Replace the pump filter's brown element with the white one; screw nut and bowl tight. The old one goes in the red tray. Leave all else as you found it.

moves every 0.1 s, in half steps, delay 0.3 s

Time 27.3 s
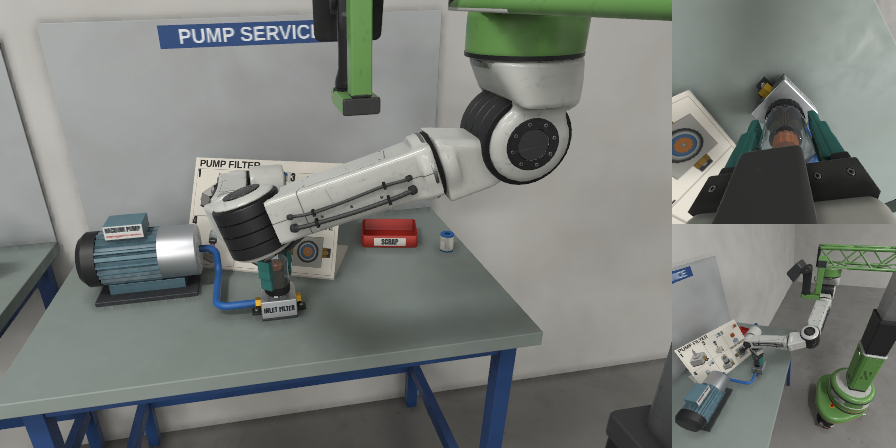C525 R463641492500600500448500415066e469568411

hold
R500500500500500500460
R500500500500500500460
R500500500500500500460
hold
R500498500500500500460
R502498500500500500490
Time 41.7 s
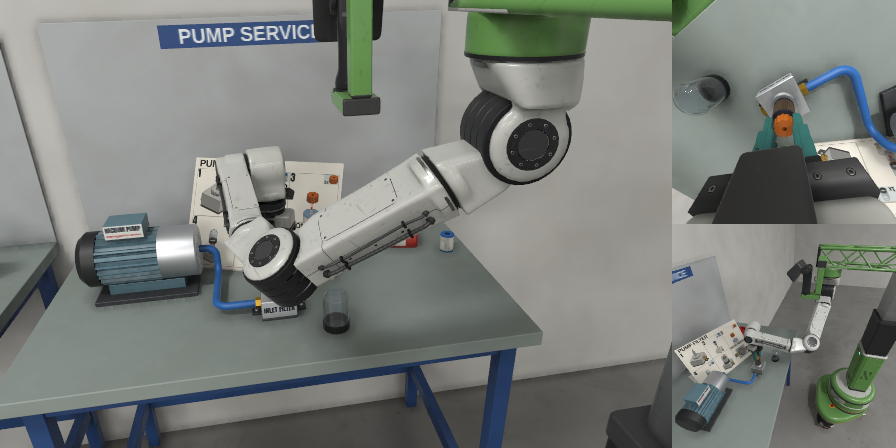C525 R463632492500600500401500513026e478587412

hold
R500500500500500500514
R500500500500500500507
hold
hold
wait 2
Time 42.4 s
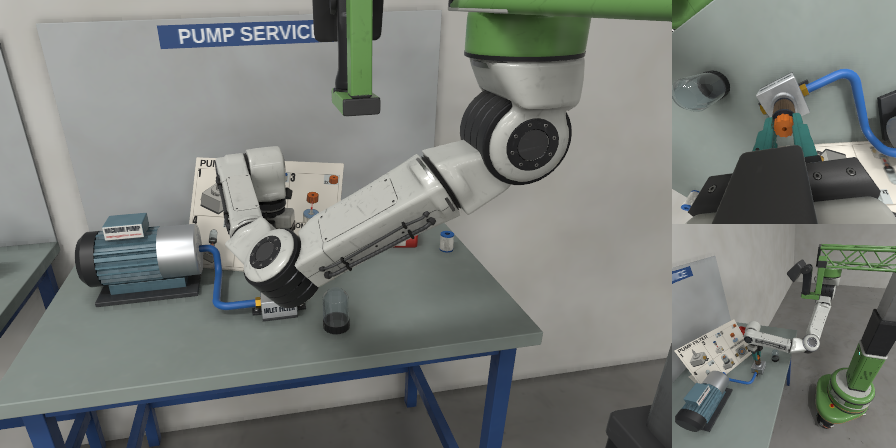C525 R463632492500600500401500511029e478588412

hold
hold
R500498498500526500500e493488495
R500498498500570500500
R500498500502600500500e483470491
R502500502502610500500
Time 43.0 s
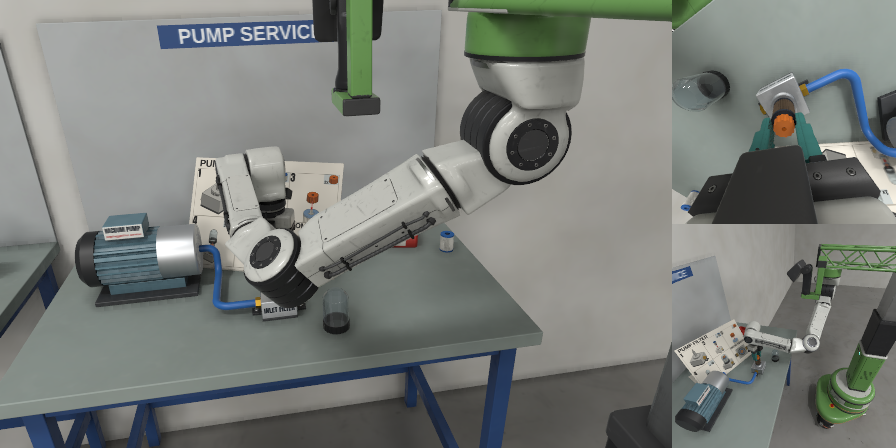C525 R463632492500600500401500514033e478588412

R500500500500610500500e483468495
R500500500500610500500
R498498500500612500500
R500498500500612500500e487470496
R500500498500610500500
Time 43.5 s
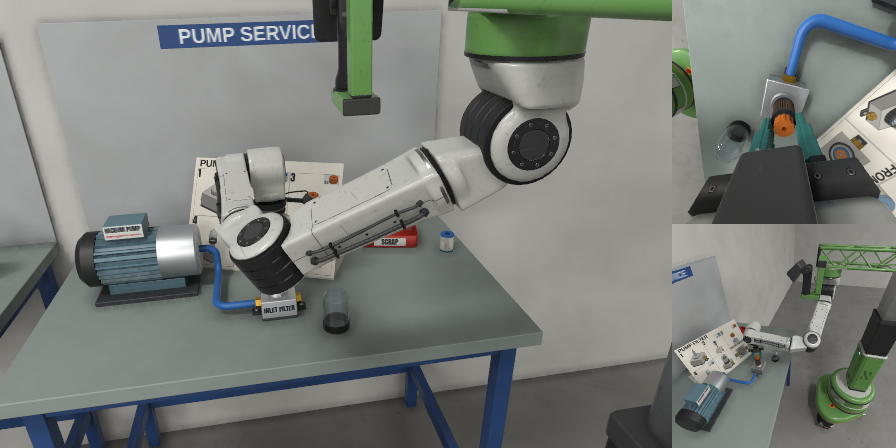C525 R463632492500600500452500588033e474580410

R500500498500610500500
R500500500500612500500e490472498
R500498500500612500500
R500498500500610500500
R502500500500610500500e492478501
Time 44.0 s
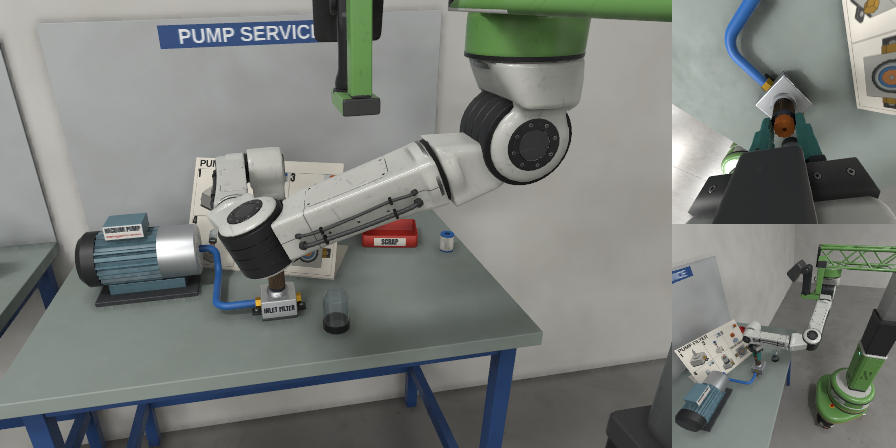C525 R463632492500600500552500585033e471574410

R500500500500612500500
R500498500500612500500e492476501
R500498500500610500500
R500498500500610500500
R500500500500612500500e495482503
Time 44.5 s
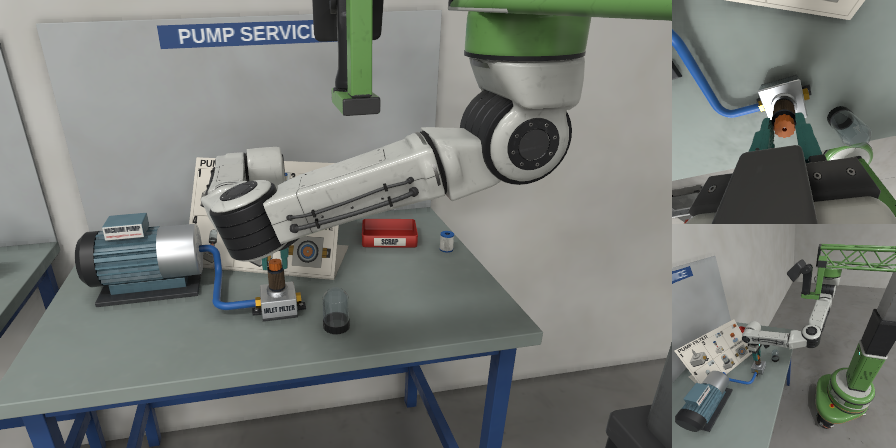C525 R462632492500600500600500498033e469567410

R502500500502612500500
R500500500502610500500e494478499
R500500498500610500500
R500498500500612500500
R502498500500612500500
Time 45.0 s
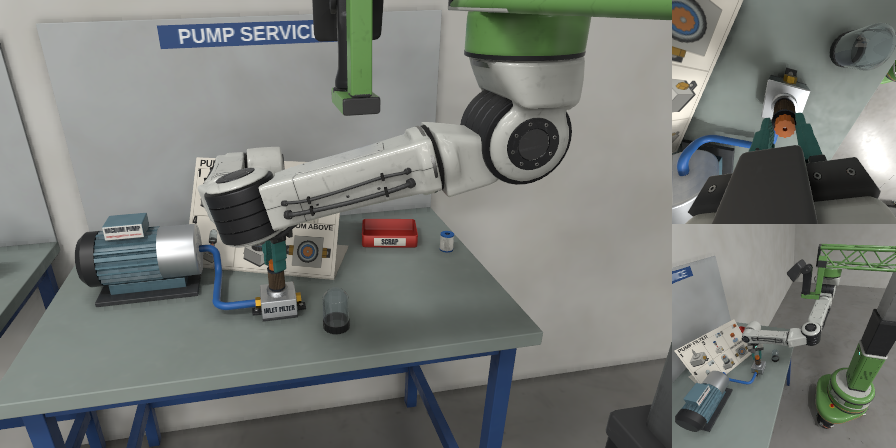C525 R463632492500600500548500413033e467562410

R500500500500610500500e497486504
R500500500500610500500
R500498500500586500500
R500500498500542500500
hold
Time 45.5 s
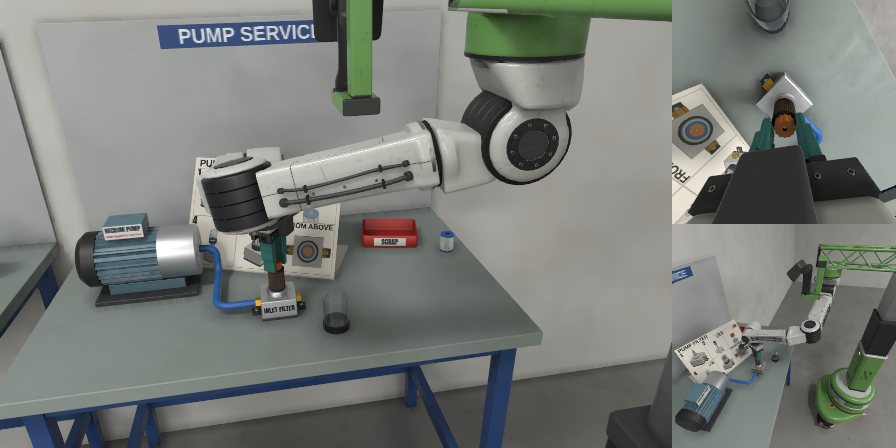C525 R462632492500600500449500414033e466558411

hold
hold
R502498500500500500467
hold
hold
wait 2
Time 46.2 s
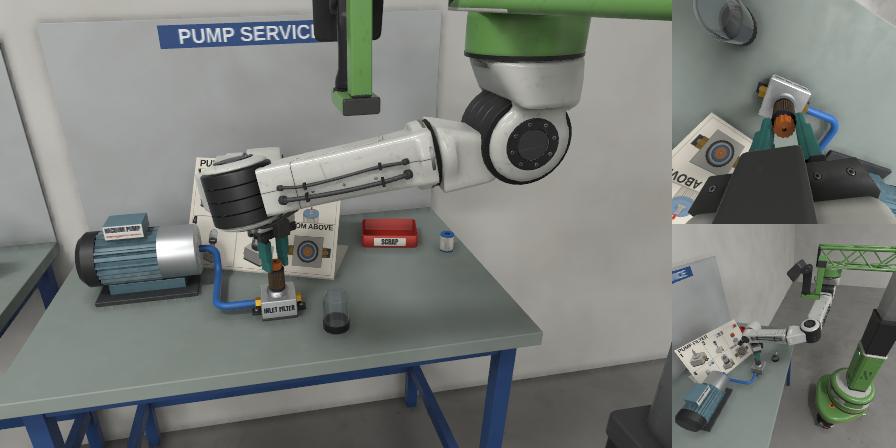C525 R463632492500600500427500432033e466557411

hold
R500500500500476500500e500498500
R500500500500434500500
R500500500500404500500e502510500
R500500500500394500500
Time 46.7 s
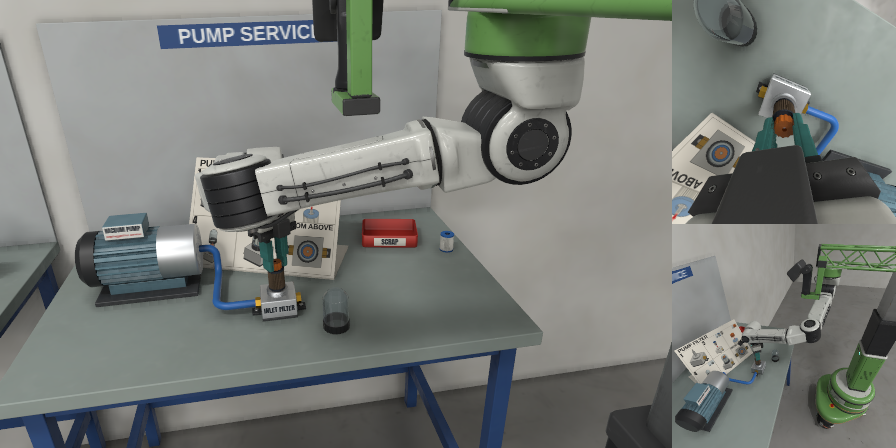C525 R463632492500600500427500432026e466557411

R500500500500394500500e503512496
R500500500500394500500
R500500500500392500500
R500500500500392500500e503512496
R500500500500394500500
